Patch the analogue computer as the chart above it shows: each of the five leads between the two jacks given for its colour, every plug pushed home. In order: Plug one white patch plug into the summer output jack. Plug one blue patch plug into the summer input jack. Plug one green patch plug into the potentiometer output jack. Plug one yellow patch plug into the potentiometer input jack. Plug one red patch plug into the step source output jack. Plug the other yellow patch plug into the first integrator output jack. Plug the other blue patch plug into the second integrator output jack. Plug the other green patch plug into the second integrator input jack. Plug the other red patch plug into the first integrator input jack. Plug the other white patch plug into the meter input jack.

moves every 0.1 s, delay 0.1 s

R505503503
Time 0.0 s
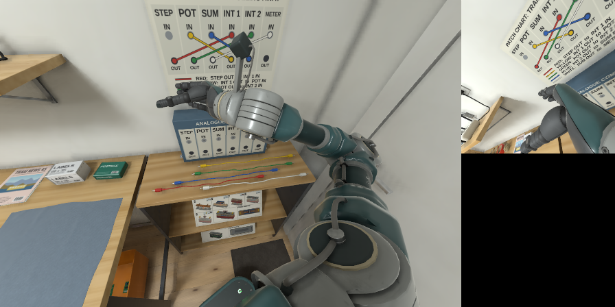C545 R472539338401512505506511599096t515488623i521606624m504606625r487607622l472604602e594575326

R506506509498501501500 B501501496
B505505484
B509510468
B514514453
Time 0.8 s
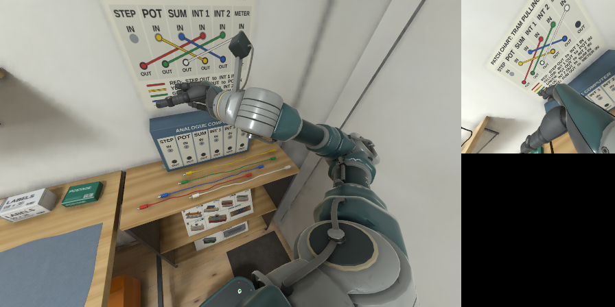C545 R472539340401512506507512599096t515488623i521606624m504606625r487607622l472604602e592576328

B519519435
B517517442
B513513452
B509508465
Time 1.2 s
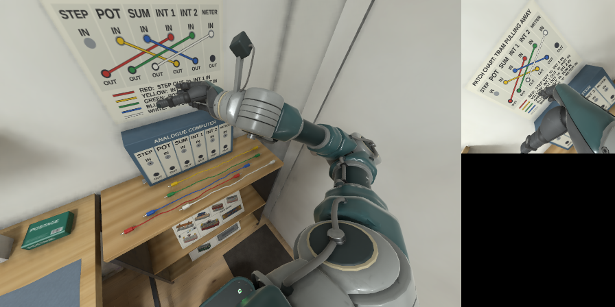C545 R472539339401511506507513599096t515488623i521606624m504606625r487607622l472604602e591575325

B505502481
R488502502
R487503504
R495502502500500500500
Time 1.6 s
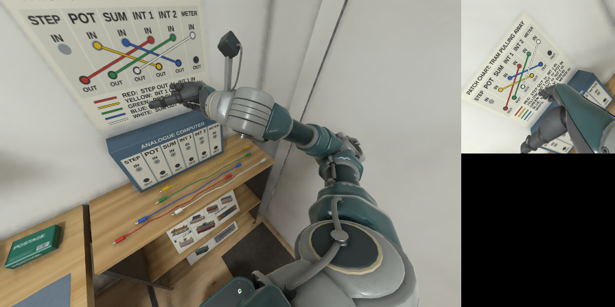C545 R467539340401511506507513599096t515488623i521606624m504606625r487607622l472604602e582577329

R501501501
hold
hold
R501502503
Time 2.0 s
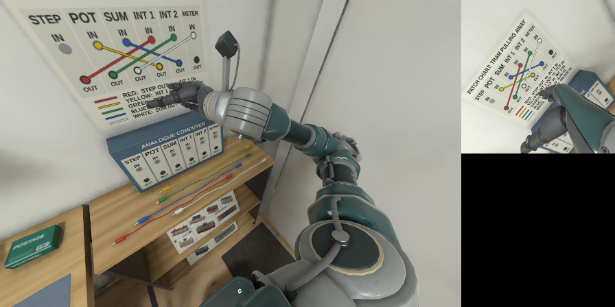C545 R467538339401511506507512599096t515488623i521606624m504606625r487607622l472604602e580578331

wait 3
R501499503e490496506
R501493503e490490506
R501486502e490484506
R501481502e489480506
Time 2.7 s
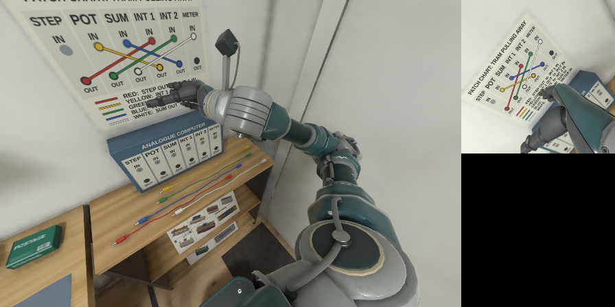C545 R467538339401511506507512599096t515488623i521606624m504606625r487607622l472604602e580576331

R501477502e487477507
R501476503e487476507
R501478503e488476507
R501482503e490479506
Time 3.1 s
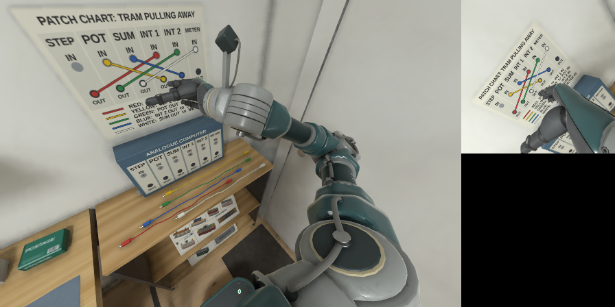C545 R467537339401511506507512599096t515488623i521606624m504606625r487607622l472604602e580577331

R501483503e490480506
R501484503e490480505
R501482502e489479506
R501481502e489479506
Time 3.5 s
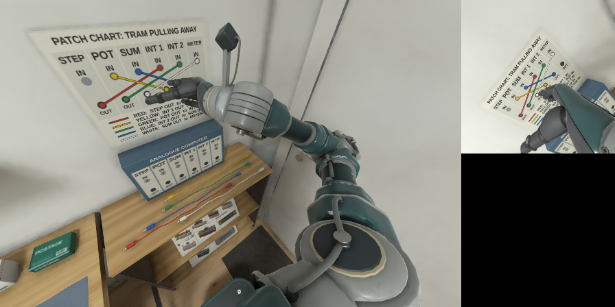C545 R467537340401511506507512599096t515488623i521606624m504606625r487607622l472604602e580576331

R501481502e489478506
R501482503e489478506
R501484503e490480506
R501485503e489481506
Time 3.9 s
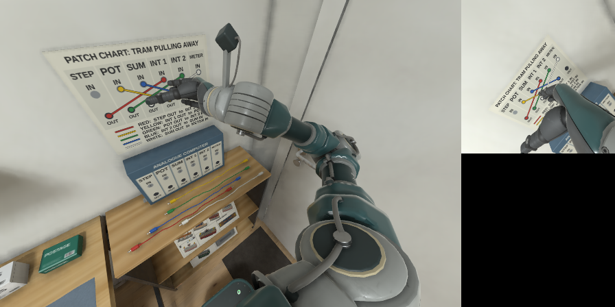C545 R467536340401511506507512599096t515488623i521606624m504606625r487607622l472604602e580577331

R501485503e489482506
R501487503e490483505
R501492503e492486503
R501498503
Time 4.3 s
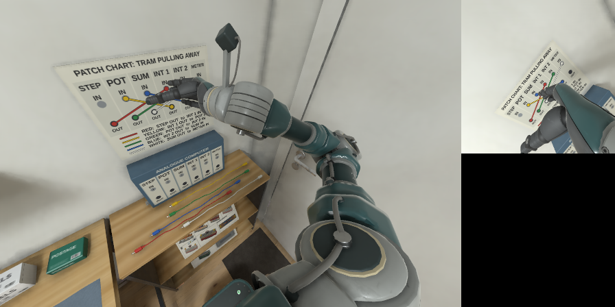C545 R467537340401511506507512599096t515488623i521606624m504606625r487607622l472604602e581577331

hold
hold
hold
hold
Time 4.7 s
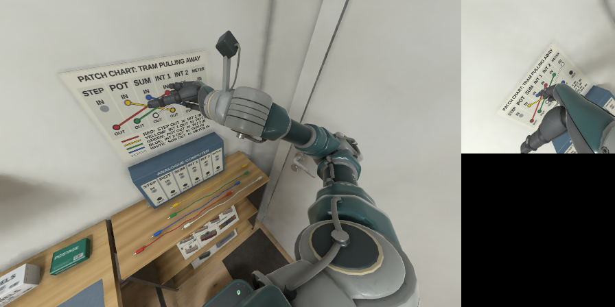C545 R467538340401511506507512599096t515488623i521606624m504606625r487607622l472604602e581578331

hold
Ri499500500m500491500r500498500
Ri497500500m500470494r500475500l501490505
Ri495500500m501448474r501445484l504460505
Ri495500500m502450454r502441459l507438483
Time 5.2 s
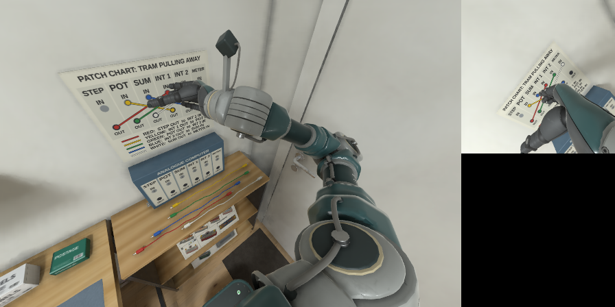C545 R467538340401511506507512599086t515488623i518605624m504573617r488577620l473589609e581578331

Rm502471458r502463446l506449456
Rr501488463l503477457
Rl500498475
Rm500500498r500501497l500500494
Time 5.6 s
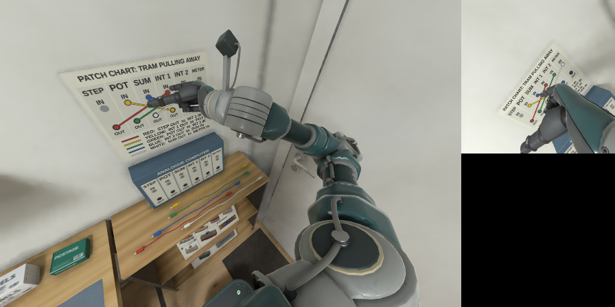C545 R467538340401511506507512599072t515488623i515605624m506544575r490540568l479538564e581578331

Rm500500499r501501498l501500498
Rl501500498
Rl500501497
Rl500500499
Rl500500499
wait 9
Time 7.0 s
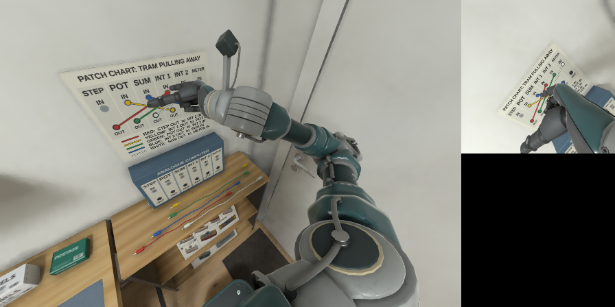C545 R467538340401511506507512599072t515488623i515605624m506544575r491541566l479539560e581578331

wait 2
Ri500498501
R501504502t500506502i500488502
R501505502t500511501i500483501
R501505502t500511501
Rt500511500i500490500
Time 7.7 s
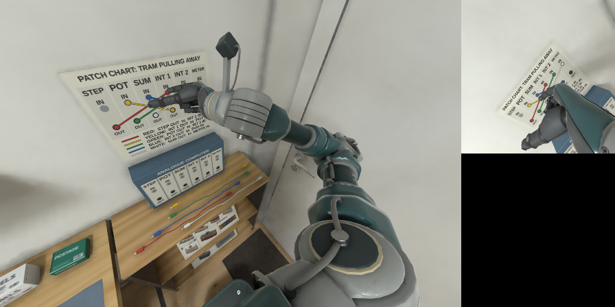C545 R467539340401511506507512599056t515496625i515591625m506544575r491541566l479539560e581578331

Rt500511500i500489500
Rt500512500i500487500
Rt500511500i500488500
Rt500510500i500488500
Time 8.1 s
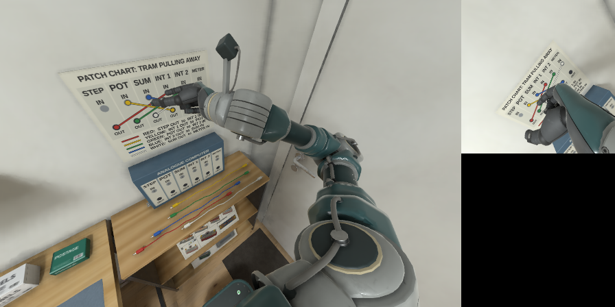C545 R467539340401511506507512599033t515511625i515575625m506544574r491541566l479539560e581578330

R501502504t500510500i500489500
R502503505t500509500i500495500
R502504505t500510500i500496500
Rt500501500
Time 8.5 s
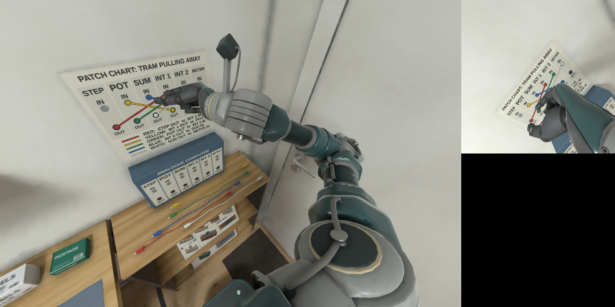C545 R467540340401511506507512599018t515521625i515566625m506544574r491541566l479539560e582578330

Rt501510498i502486497m500500498r499500499l500501499
Rt500503500i500499500m499500500r499500500l500501500
Rt500505500m500500501
Rt500507499i500497499m500500501
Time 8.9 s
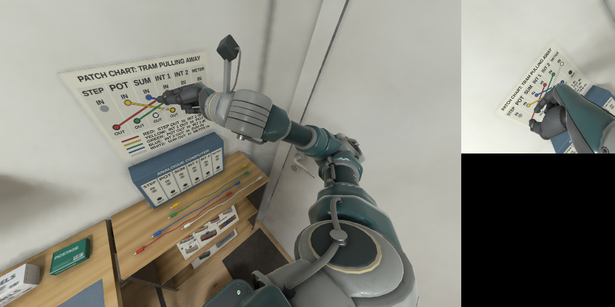C545 R467540340401511506507512599008t516528624i516560625m506544574r490541565l478539559e582578330

R499505501497498501500t499501500i499502500
R496509498494496501500
R492514495490494502500i499505501e489503505
R489518492485492503500t500499500e489504505
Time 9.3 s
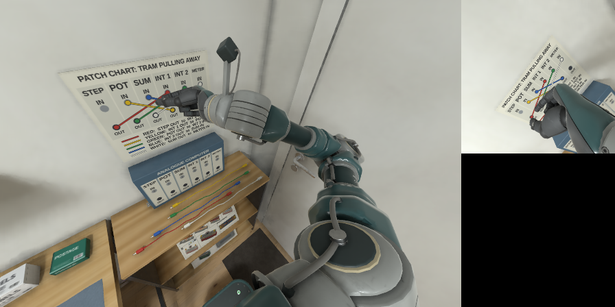C545 R465543338400509500502521598008t515530624i515562625m506544575r490541566l478540559e582579330

R488521489481491504500e489507504
R486524485476489505500e488509503
R485525481471488505500e489510503
R485525478467487506500e489512501
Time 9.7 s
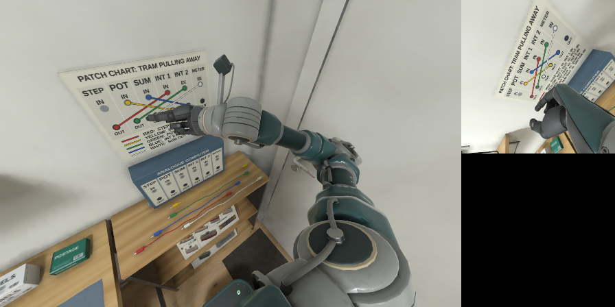C545 R459550331401501485487548587008t515530624i515563625m506544575r490541566l478540559e581581329

R486523477462487507500e490513500
R488521476457488508500e491516498
R490518477452489508500e491516497
R491515479448490507500e492517497
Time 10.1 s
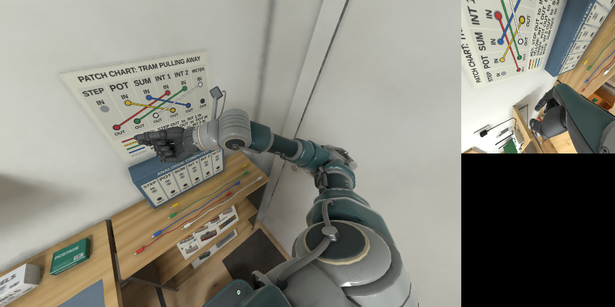C545 R453558319407476474466585541008t515530624i515563625m506544575r490541566l478540559e580587327

R492512484444492507500e492518495
R494511491440494506500e494520493
R496511500437496505500e495520491
R496514508435499504500e497519490
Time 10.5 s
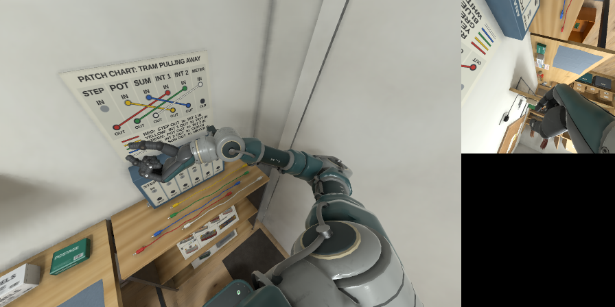C545 R450562313412452498457581460008t515530624i515563625m506544575r490541566l478540559e580594324

R496518516433501503500e498516490
R497525522432503502500e500513490
R497533527432505501500e502510490
R498542528432507500500e502508491
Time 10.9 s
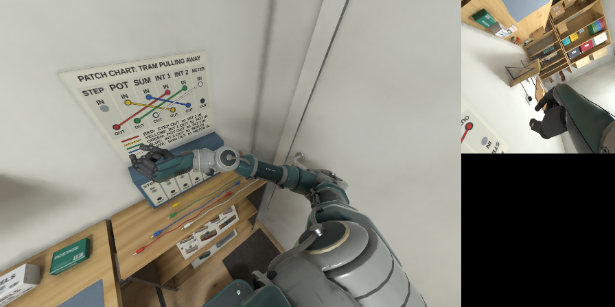C545 R447570321415471543453507412008t515530624i515563625m506544575r490541566l478540559e579604318

R499553528433508498500e503507491
R502562524435510497500e504506491
R505569519437512496500e504506490
R508574511439513494500e503508489
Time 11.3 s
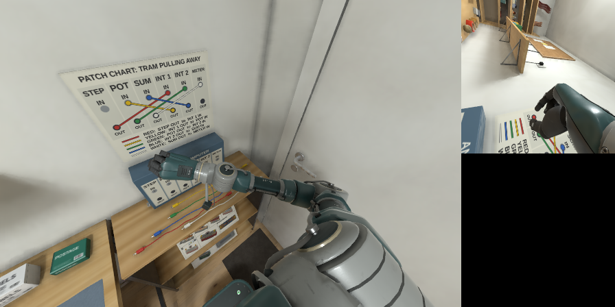C545 R447595332422528556442433453008t515530624i515563625m506544575r490541566l478540559e580609311

R511575503443514493500e502510487
R513575495447514492500e502510486
R515571488451515492500
R517567483455514491500
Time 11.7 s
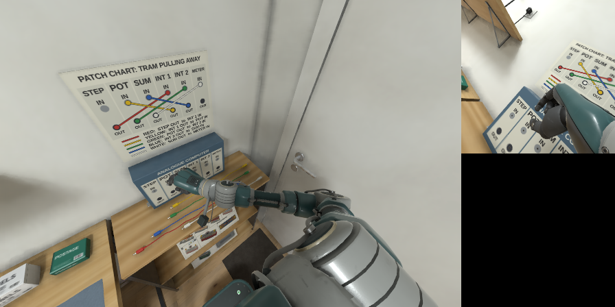C545 R453632330438575521434435537008t515530624i515563625m506544575r490541566l478540559e583614304

R518560479460513490500
R517552477465512490500
R516544476470511491500
R515536478475509492500
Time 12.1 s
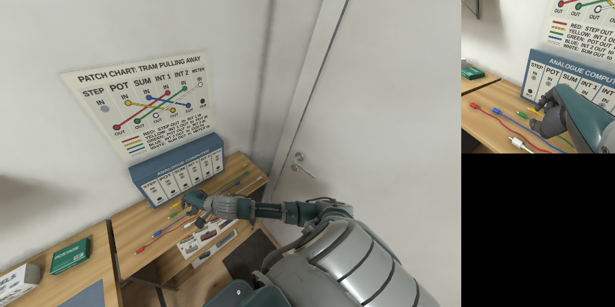C545 R460654320448585490437470572008t515530624i515563625m506544575r490541566l478540559e584616300

R513529481480507493500
R510522486485505494500
R507515491490503496500e499504494
R503508496495502498500e499504495
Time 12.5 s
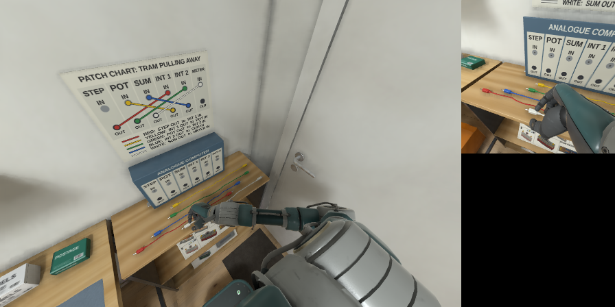C545 R465665311454584471443497582008t515530624i515563625m506544575r490541566l478540559e585617297

hold
hold
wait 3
R499501501
hold
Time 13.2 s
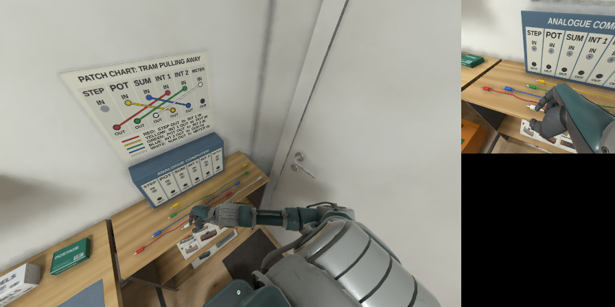C545 R466665310455584470444500583008t515530624i515563625m506544575r490541566l478540559e585617297

R500502501
hold
hold
R493509508500499500500
R486517515500498500500
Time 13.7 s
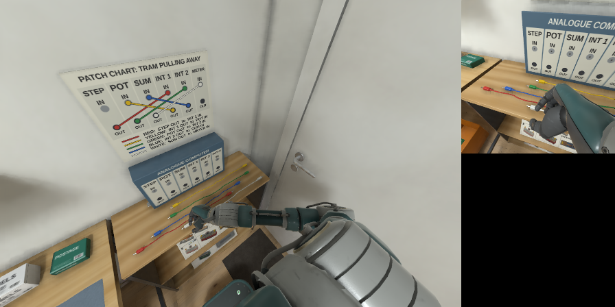C545 R465666310455584470444500583008t515530624i515563625m506544575r490541566l478540559e585617297

R482522518500498500500
R483523517500498500500
R490521511
R496517505
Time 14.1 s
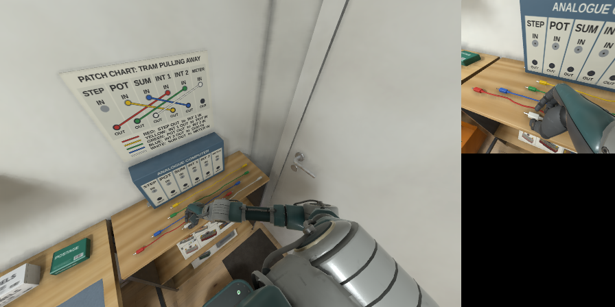C545 R458675317456584469442500581008t515530624i515563625m506544575r490541566l478540559e575621301

R500514502
R501512501
hold
R501507501
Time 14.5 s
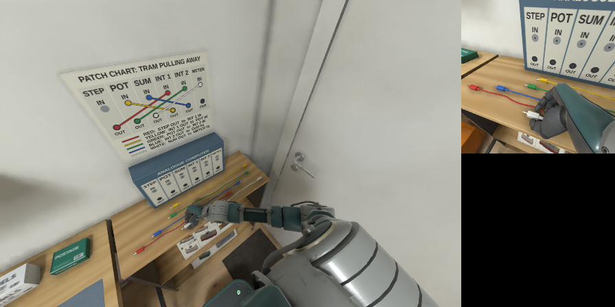C545 R457678318455584469442499581008t516530624i515563625m506544575r490541566l478540559e574622300

hold
Ri500502501
Rt499502501i500499501
R501505501t499504500i500497500
R500504500t499505500i500495500
R500503500t499506500i500494500
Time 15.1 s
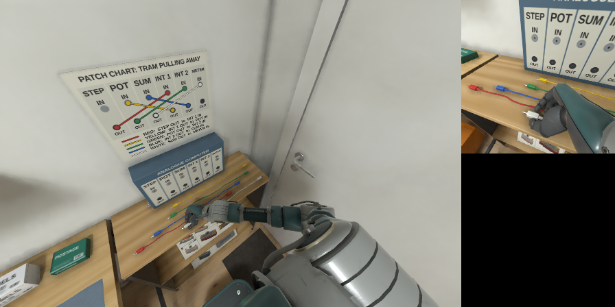C545 R457678318455584469442499581006t516531625i516561626m506544574r490541566l478540559e574621301

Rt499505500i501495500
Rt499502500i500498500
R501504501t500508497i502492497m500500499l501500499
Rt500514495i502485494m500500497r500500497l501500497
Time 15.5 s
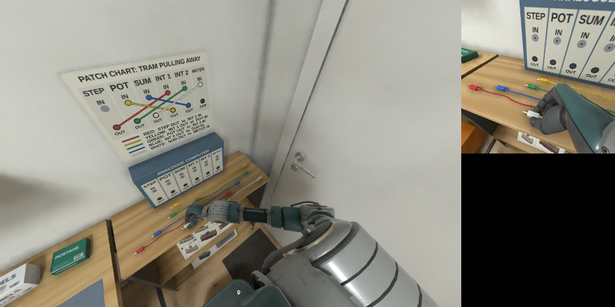C545 R457678317456584469442499581002t516534625i516558626m506544574r490541566l478540559e574622300

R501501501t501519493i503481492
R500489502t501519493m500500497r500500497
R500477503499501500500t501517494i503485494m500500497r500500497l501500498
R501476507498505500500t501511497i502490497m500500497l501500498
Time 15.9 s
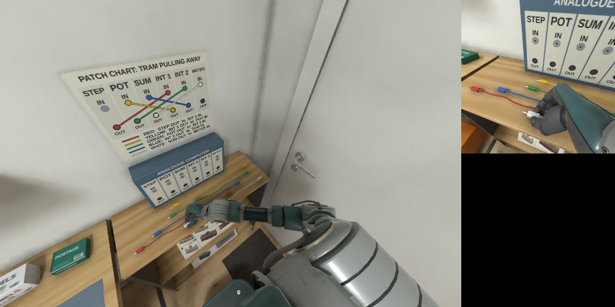C545 R458674317456584469442500581000t516535624i516556625m506544571r490541562l479540557e575621300

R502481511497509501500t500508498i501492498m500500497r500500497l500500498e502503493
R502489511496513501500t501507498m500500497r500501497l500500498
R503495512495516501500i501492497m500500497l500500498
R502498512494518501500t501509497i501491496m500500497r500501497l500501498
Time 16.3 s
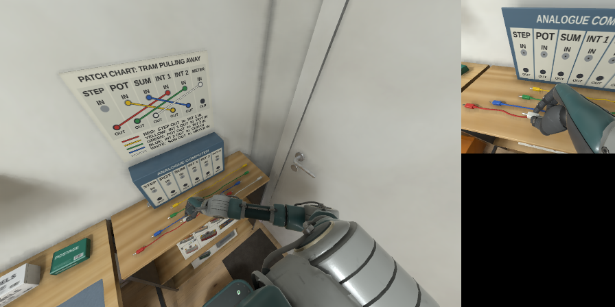C545 R458666321450582472456504589000t515536624i516556626m506544567r490541559l479540554e576621299

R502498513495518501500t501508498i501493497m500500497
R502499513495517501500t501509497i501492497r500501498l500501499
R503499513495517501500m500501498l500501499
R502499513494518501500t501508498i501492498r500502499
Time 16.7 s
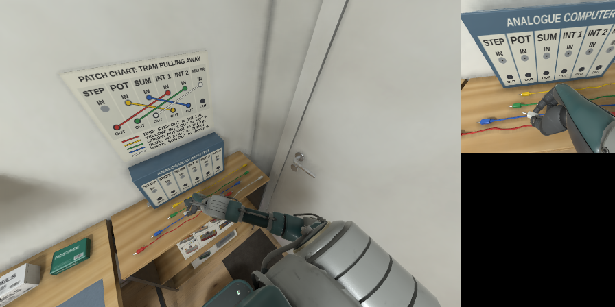C545 R459664327441578481484512598000t515535624i516556625m506544564r490542556l478541552e573628289

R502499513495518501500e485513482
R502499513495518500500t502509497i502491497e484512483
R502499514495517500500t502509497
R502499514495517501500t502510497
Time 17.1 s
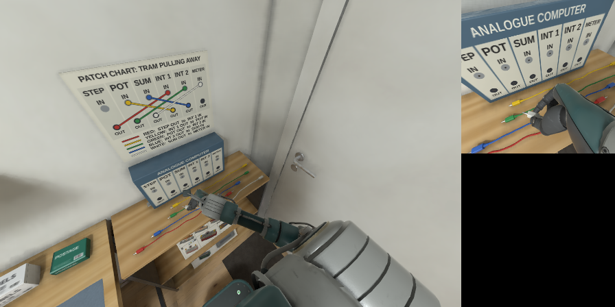C545 R460663332436576490507519598001t515535624i516557626m506545563r490543556l478541551e568631285

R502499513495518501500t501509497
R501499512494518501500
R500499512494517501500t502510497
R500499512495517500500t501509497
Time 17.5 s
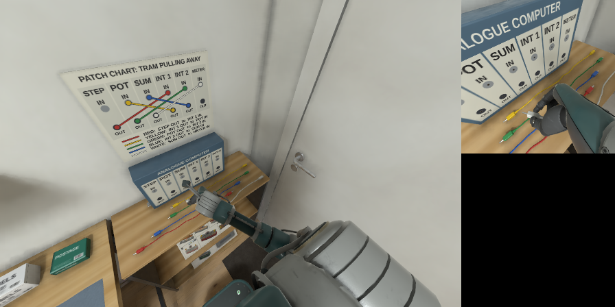C545 R460661337433575501532528591001t516534624i517557626m506545563r490543556l478541551e560635280

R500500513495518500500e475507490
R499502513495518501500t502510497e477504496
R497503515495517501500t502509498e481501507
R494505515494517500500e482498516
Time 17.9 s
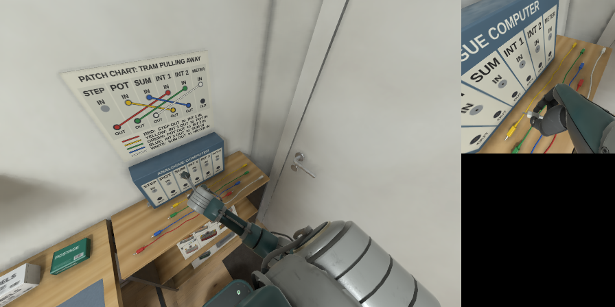C545 R460661344434574514556536574001t516534624i517557626m506545563r490543556l478541551e548637280

R492507516495517500500i500492497e481496519
R492508514495516501500e482496516
R493507511496513501500e484496512
R496505507497508500500e490497508
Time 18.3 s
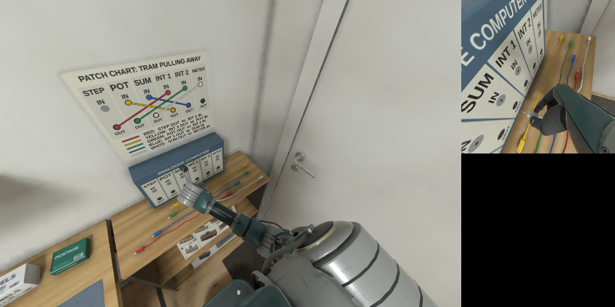C545 R457663349437575523570541558001t516534625i516557626m506545563r490543556l478541551e543635287

R498503504e497498505
Re499500502
R500502501500500500500
R500502501
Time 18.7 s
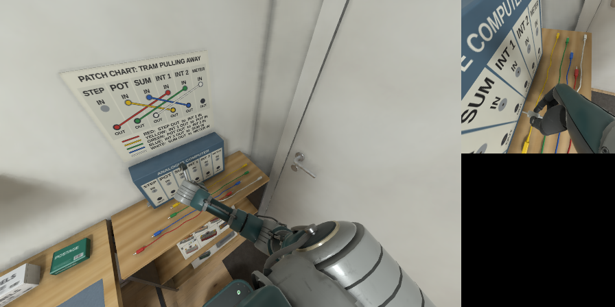C545 R456663350438575525573542554001t516534625i516557626m506545563r490543556l478541551e541634291

hold
hold
R499504505499501499500
R498505508
R497504509499501499500
